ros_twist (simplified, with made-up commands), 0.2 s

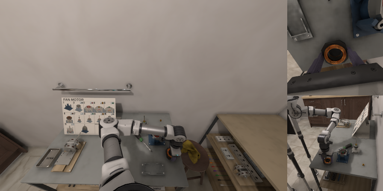R 497 -268 32, 0 0 -100, 97 -26 0, 69. Base. Camera 256 -20 713, 79 -19 -58, -23 -97 0

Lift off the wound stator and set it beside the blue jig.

twist: {linear: {x: 0.002, y: 0.000, z: -0.009}, angular: {x: 0.00, y: 0.00, z: 0.00}}
gripper: {position: 0.059}
cmd_vel: {linear: {x: 0.000, y: 0.000}, angular: {z: 0.00}}
